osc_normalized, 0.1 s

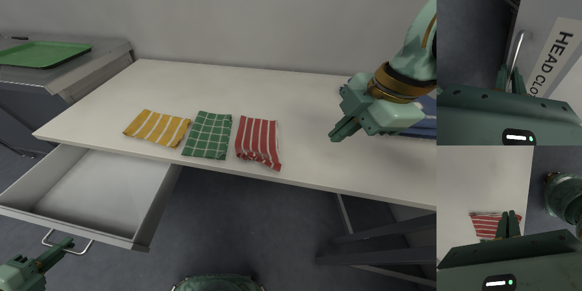R 460 -275 950, 13 1 -99, -99 -1 -13, 2. L 278 444 678, 82 -17 -54, 53 -11 84, 12. Base. Head 0 50. Camera 226 0 1193, 64 0 -77, 0 -100 0

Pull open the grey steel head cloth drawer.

[0.000, 0.000, 0.000, 0.000, 0.000, 0.000, 0.89, -0.018, 0.002, 0.000, 0.000, 0.000, 0.000, 0.99, 0.000, 0.000, 0.000, 0.000, 0.000]
